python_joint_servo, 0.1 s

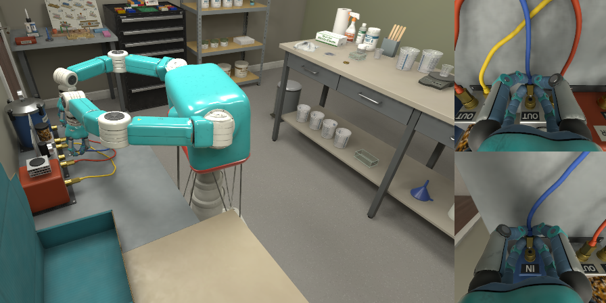R joints 79 60 -65 89 85 -84 -10, 564 -281 50, 16 3 -99, 56 82 12, 13, tips 0 -12 121, 11 0 121, 0 15 121, -17 0 121. L joints 101 14 -78 65 -92 86 -144, 522 -40 52, 14 3 -99, -82 57 -10, 13, tips 0 11 122, 12 0 122, 0 -16 122, -16 0 122. Torso joints 317. Base. Camera 352 1062 768, -32 -75 -58, -93 35 5
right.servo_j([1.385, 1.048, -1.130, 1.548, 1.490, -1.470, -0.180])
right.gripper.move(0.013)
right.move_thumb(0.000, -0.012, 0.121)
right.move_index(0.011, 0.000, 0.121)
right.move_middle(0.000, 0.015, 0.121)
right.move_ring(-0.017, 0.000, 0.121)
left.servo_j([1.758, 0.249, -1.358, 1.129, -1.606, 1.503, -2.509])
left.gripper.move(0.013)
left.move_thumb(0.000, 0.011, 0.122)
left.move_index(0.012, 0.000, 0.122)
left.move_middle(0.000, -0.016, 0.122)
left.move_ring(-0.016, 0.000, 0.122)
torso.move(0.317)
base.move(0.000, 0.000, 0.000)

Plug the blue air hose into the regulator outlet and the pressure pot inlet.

right.servo_j([1.387, 1.043, -1.131, 1.539, 1.487, -1.470, -0.183])
right.gripper.move(0.000)
right.move_thumb(0.000, 0.018, 0.097)
right.move_index(-0.027, 0.000, 0.082)
right.move_middle(0.000, -0.023, 0.086)
right.move_ring(0.022, 0.000, 0.086)
left.servo_j([1.758, 0.247, -1.358, 1.123, -1.607, 1.501, -2.513])
left.gripper.move(0.000)
left.move_thumb(0.000, -0.012, 0.106)
left.move_index(-0.019, 0.000, 0.097)
left.move_middle(0.000, 0.016, 0.098)
left.move_ring(0.016, 0.000, 0.098)
